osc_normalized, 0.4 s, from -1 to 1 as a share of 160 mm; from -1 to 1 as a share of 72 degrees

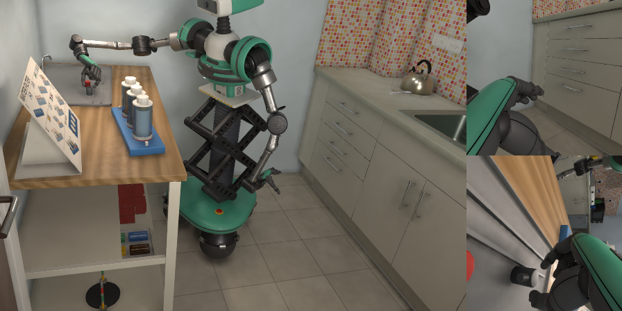R 560 -349 893, 46 45 -76, -70 72 0, 21, tips 15 22 125, 15 71 126, 6 43 75, -10 40 66, -22 39 59. L -112 350 508, -77 31 -55, 60 63 -48, 96, tips 15 12 123, 21 -106 124, 4 -106 125, -13 -107 122, -28 -104 102. Base. Camera 1288 1376 1532, -63 -62 -47, -74 66 12

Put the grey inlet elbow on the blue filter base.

[-0.003, 0.001, -0.077, 0.000, 0.000, 0.000, 1.00, 0.001, 0.033, 0.000, 0.001, -0.050, 0.001, 0.000, 0.000, 0.000, 0.000, 0.000, 0.000, 0.000, 0.000, 0.000, 0.000, 0.000, 0.000, 0.000, 0.000, 0.000, -1.00, 0.000, 0.000, 0.000, 0.000, 0.000, 0.000, 0.000, 0.000, 0.000, 0.000, 0.000, 0.000, 0.000, 0.000, 0.000, 0.000, 0.000, 0.000]
